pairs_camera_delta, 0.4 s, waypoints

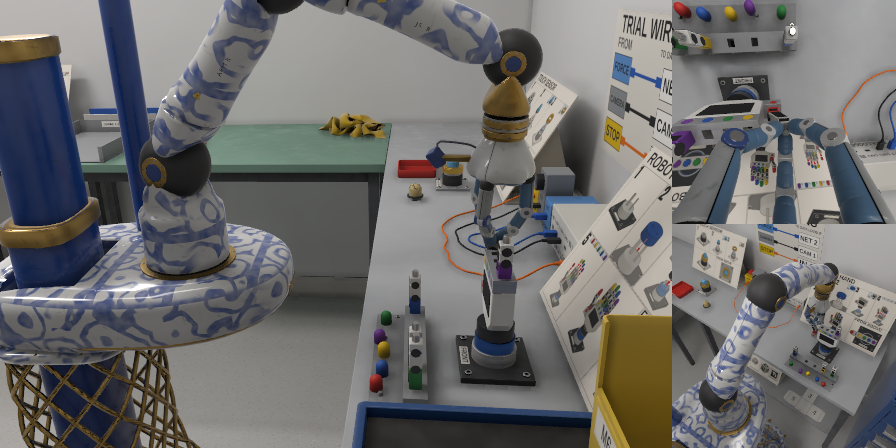R 231 14 870, 2 90 44, 63 -35 69, 6, tips 0 -10 147, 12 7 148, -8 6 147. Base. Camera 1311, -4 -93 -37

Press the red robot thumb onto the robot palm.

position x=+0 y=-4 z=-2 grip=-6 thumb thumb_x=+0 thumb_y=+13 thumb_z=-7 index index_x=-19 index_y=-11 index_z=-12 middle middle_x=+17 middle_y=-11 middle_z=-11 | base forward=+0 left=+0 turn_left=+0.0
